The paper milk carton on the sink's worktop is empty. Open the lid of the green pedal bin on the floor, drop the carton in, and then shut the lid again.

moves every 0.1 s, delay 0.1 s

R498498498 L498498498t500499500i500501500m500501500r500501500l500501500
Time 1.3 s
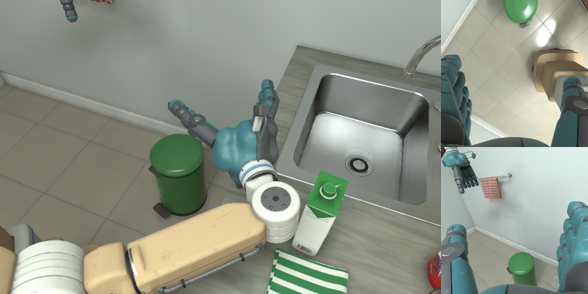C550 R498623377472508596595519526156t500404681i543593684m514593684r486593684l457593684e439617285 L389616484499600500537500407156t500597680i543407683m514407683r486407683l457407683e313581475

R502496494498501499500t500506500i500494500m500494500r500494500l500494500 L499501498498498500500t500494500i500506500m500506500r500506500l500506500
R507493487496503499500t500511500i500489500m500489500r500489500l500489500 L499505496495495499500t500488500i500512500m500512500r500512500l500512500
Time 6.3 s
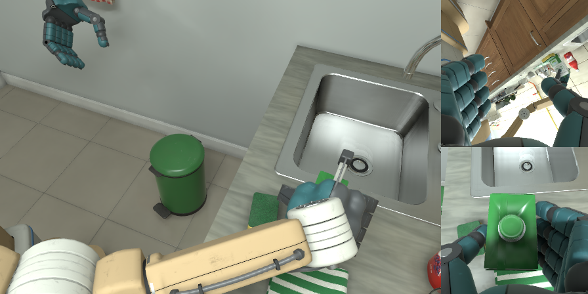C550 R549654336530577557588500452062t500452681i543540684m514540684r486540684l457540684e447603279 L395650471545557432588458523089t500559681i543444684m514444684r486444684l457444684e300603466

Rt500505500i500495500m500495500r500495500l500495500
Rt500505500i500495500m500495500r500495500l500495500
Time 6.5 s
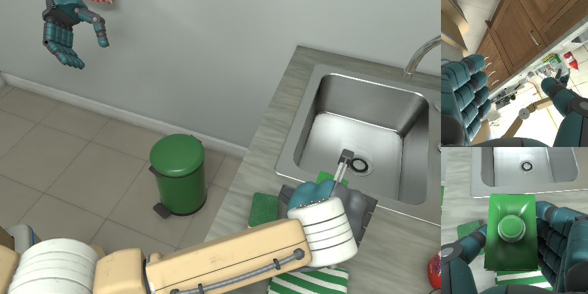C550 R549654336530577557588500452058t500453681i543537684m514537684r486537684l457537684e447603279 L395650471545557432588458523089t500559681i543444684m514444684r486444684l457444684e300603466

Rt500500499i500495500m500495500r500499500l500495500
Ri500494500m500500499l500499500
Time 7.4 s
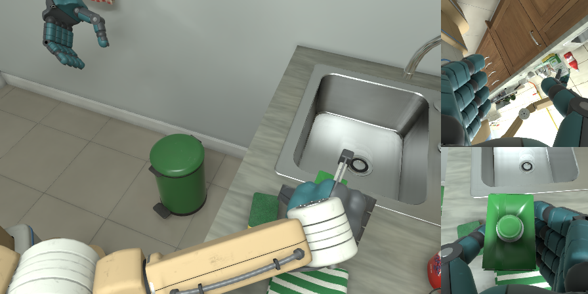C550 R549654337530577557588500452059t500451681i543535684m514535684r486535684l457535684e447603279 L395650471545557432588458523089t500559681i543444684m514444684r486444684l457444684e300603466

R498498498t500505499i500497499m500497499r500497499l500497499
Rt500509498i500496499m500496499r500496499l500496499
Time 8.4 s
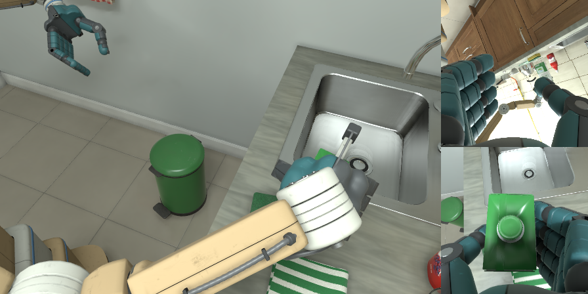C550 R540633337528574561581516444055t500453680i543534683m514534683r486534683l457534683e446606272 L398657469561542433579467552061t500545681i543459684m514459684r486459684l457459684e295610461

R477488501509509515500 L502513496488486501500t500495498
R475495503509508516500 L502513496488486500500t500498500i500501500m500501500r500501500l500501500
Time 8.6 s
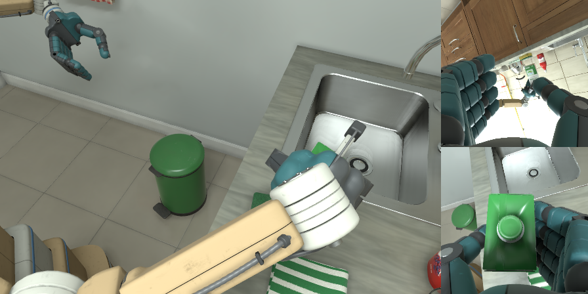C550 R537632338525574563576525440055t500453680i543534683m514534683r486534683l457534683e445607269 L398659468566538435575472560058t500544680i543460683m514460683r486460683l457460683e293613459

R474501504509508516500 L501513495487486500500t500495499i500502500m500502500r500502500l500502500
R473506505509508515500 L502513495487486500500t500490499i500504500m500504500r500504500l500504500
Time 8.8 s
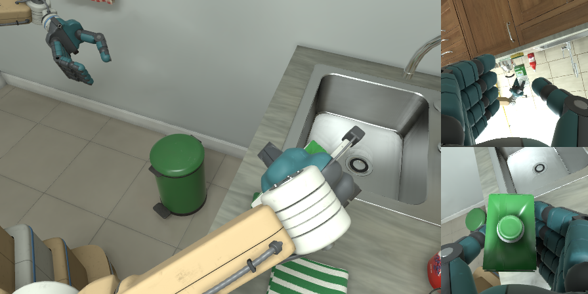C550 R530633339520572567566540437055t500453680i543534683m514534683r486534683l457534683e443610267 L399663467574530440566481572054t500541680i543461683m514461683r486461683l457461683e291616456

R471510506509508515500 L502513494488486500500t500500501i500500501m500500501r500500501l500500501
R471512507509508515500 L502513494488487501500i500499500m500499500r500499500l500499500
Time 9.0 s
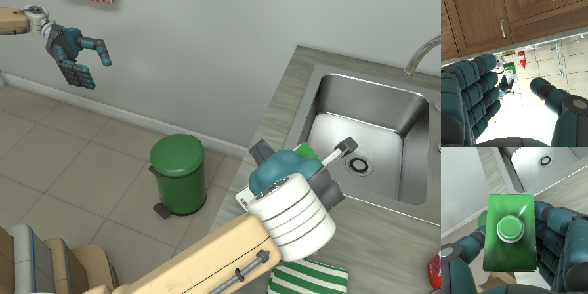C550 R525634341518570569560548436055t500453680i543534683m514534683r486534683l457534683e440614265 L399665467579526444560486579050t500538680i543463683m514463683r486463683l457463683e289619452

R471512506509508515500 L502513494487487501500t500504501i500498500m500498500r500498500l500498500
R471513506508508516500 L503513494487486500500
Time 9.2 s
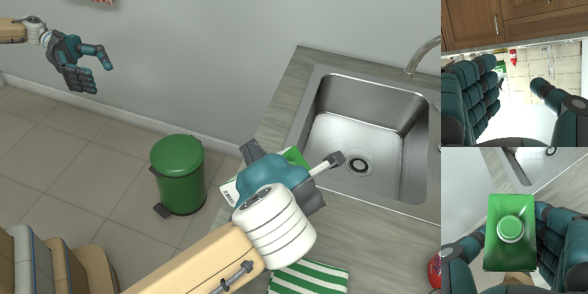C550 R518638343514566573547561436055t500453680i543534683m514534683r486534683l457534683e436619263 L400669466585521451550497586054t500541681i543461683m514461683r486461683l457461683e287622449

R471513506508507516500 L503512493487486500500
R471513506508507515500 L502512494487487500500
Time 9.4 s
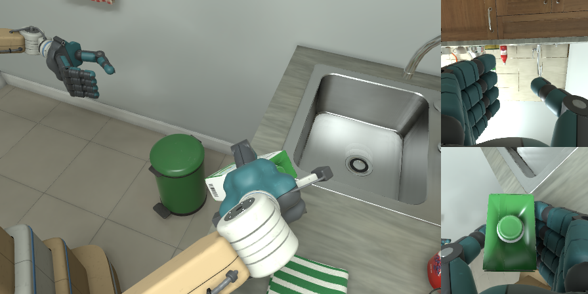C550 R511641344511564576535569437055t500453680i543534683m514534683r486534683l457534683e433623262 L401672465590516459541506591055t500542680i543461683m514461683r486461683l457461683e285626444

R470513506508508515500 L502513494488487500500
R470514506508508515500 L502513494488486501500
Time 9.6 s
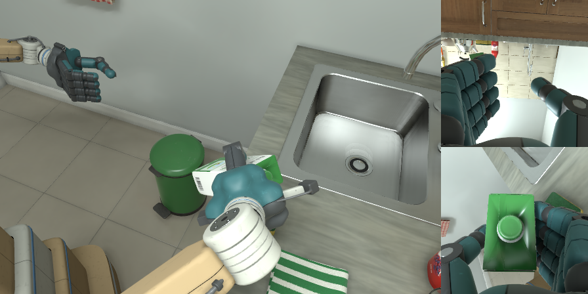C550 R505644346510560579523576439055t500453680i543534683m514534683r486534683l457534683e428627260 L402675464593513466532514594055t500542680i543461683m514461683r486461683l457461683e284629440

R470515506508507515500 L502512494487486501500
R469515506508507515500 L502512494487487500500
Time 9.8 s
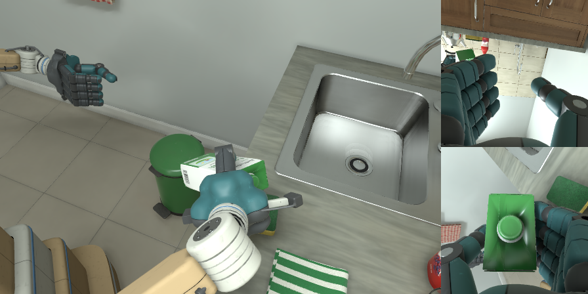C550 R500647347508557581514580442055t500453680i543534683m514534683r486534683l457534683e423632259 L402677463596511473524522595055t500542680i543461683m514461683r486461683l457461683e282632435

R469516506508508515500 L503513494487487500500
R469516506508508516500 L503512494487487501500
